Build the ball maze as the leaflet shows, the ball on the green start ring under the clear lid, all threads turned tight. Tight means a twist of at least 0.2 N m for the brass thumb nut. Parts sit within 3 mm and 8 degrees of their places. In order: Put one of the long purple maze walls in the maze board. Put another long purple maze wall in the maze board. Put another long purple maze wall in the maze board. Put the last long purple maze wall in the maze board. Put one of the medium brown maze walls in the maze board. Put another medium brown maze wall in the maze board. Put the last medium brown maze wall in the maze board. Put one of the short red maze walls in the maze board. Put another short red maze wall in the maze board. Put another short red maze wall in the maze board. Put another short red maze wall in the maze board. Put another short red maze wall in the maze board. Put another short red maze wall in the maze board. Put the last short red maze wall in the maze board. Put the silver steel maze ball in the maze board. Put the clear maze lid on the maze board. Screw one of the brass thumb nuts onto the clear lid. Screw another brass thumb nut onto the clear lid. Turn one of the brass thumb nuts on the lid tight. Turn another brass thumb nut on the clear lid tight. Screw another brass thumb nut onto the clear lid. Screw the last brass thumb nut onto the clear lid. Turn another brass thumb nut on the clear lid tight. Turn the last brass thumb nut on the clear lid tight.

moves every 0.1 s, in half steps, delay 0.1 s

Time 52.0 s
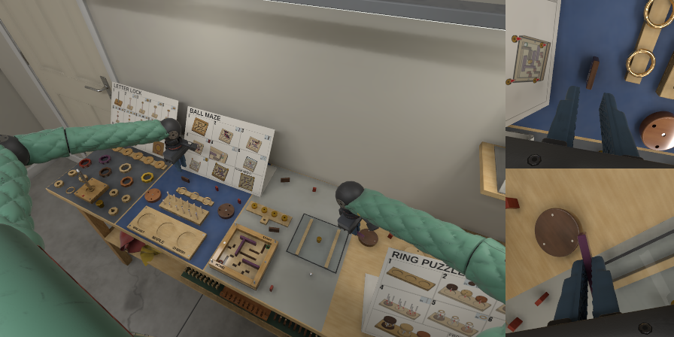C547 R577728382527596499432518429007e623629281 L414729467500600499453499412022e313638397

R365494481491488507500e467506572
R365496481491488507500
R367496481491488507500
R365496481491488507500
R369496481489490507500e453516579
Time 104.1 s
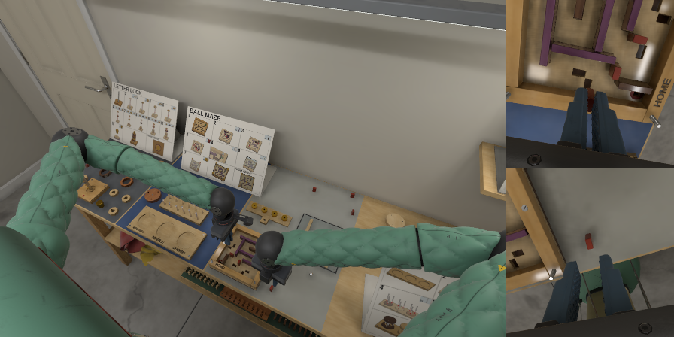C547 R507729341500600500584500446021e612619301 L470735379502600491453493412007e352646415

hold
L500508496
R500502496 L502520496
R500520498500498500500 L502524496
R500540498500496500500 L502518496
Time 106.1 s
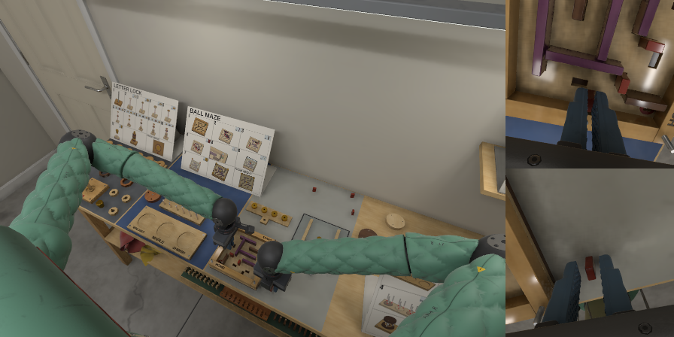C547 R507745342501600500585499448015e611630304 L470742379501600499454500411007e356649416

hold
hold
R500496496 L500494498
R500486496 L500478496
R498472496 L504460498
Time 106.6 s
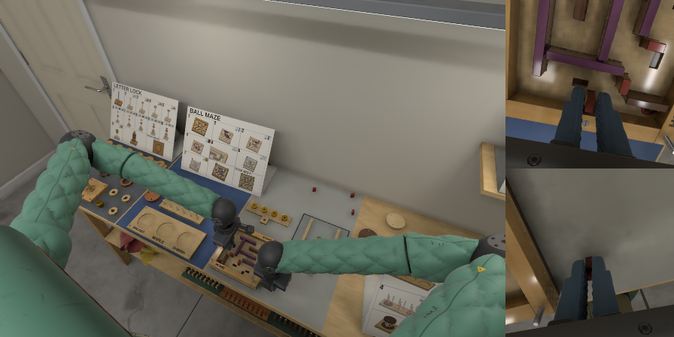C547 R507743342500600500585500448007e611629304 L470740379501600499454500411014e355649415

R498448496 L519440511502498500500
R496430494 L542432529502496500500
R488420505e496448500 L569444549504494500500e559474516
R477426520498498500500e485450519 L590466564504494498503e579484517
R463446540e467466544 L599482573506492498500e589492518
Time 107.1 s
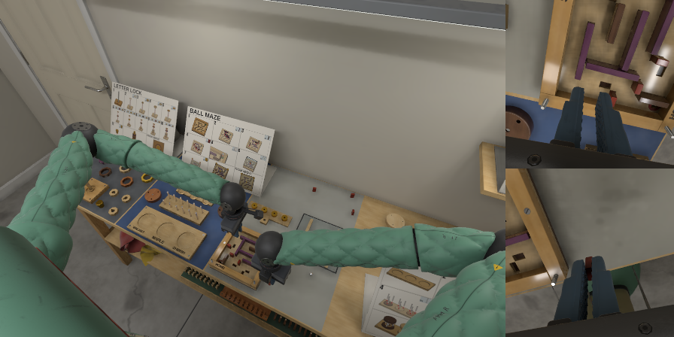C547 R504726344501600499586499449007e610618304 L486728390501600502458502409017e364642418

R452466555496498500500e456484559 L601486575506492498500e587496516
R445482564496496500500e447496569 L603484575506492496500e589496512
R443490566496496500500e445504568 L599484573506492496500
R443498564498496498500e443508568 L599488573506492498500
R445502564498496498500 L601490571506492498503
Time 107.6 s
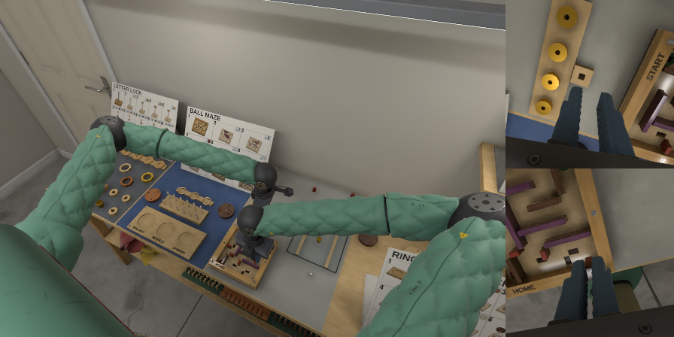C547 R490723362502600496587496451007e597615321 L512726411502600506464506407017e386640421

R447506565498496498500 L601492571506492496500
R448510563496498500500 L599496571506492496500
R448516563498498500500 L599498573506492498500e601512491
R450524561498498500500 L601500573508492499500e611514486
R461534549498496498500 L603498575508492497500e610512481
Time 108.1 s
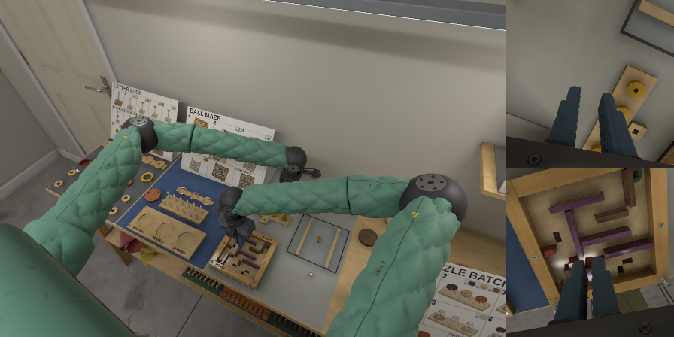C547 R477728378503600492588494453007e582621335 L538726430503599511471511405020e410642420

R472540534 L601500573508492497500
R485536515 L588504564506494498503
R496522502 L577508551506494498500
R500510496 L550512533
L525514518504498498500
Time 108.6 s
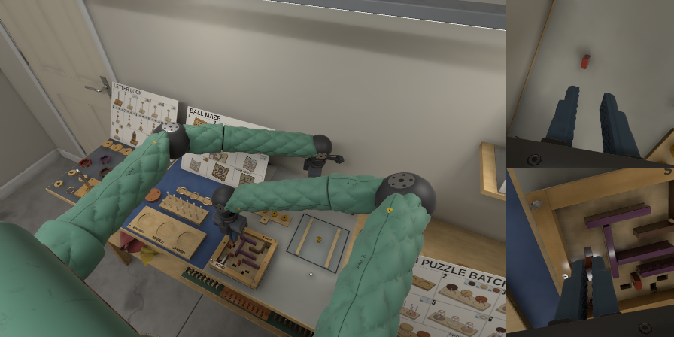C547 R474735382504600492589493454007e576626340 L556728444503599514476515404023e432645414

L508508507
hold
hold
hold
R498510496e498510506
